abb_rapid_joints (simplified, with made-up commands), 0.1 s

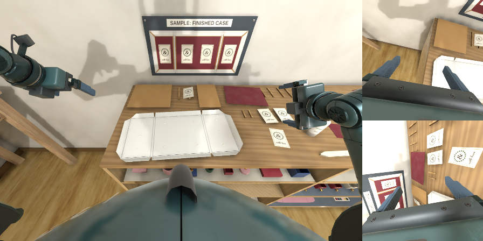R joints 7 44 9 135 31 -90 103, 456 -357 182, 77 -12 -63, -64 -21 -74, 110. L joints 36 64 -13 121 62 -94 34, 473 354 221, 57 0 -82, 0 -100 0, 110. Torso joints 421. Base. Head 0 48. Camera 108 0 487, 67 0 -74, 0 -100 0
T_ROB_R: MoveAbsJ [7.4,43.6,8.8,135.4,30.8,-90.3,102.6], v10, fine, tool0;
T_ROB_R: g_MoveTo 110.0;
T_ROB_L: MoveAbsJ [36.0,64.4,-13.4,121.5,61.9,-93.5,34.1], v10, fine, tool0;
T_ROB_L: g_MoveTo 110.0;
Set_torso [421.2];
Set_base [0.0,0.0,0.0];
Set_head [0.0,48.0];

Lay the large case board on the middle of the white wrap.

T_ROB_R: MoveAbsJ [8.9,50.5,6.3,135.1,38.8,-91.1,90.9], v300, fine, tool0;
Set_base [0.0,0.1,0.0];
Set_head [-0.1,47.9];
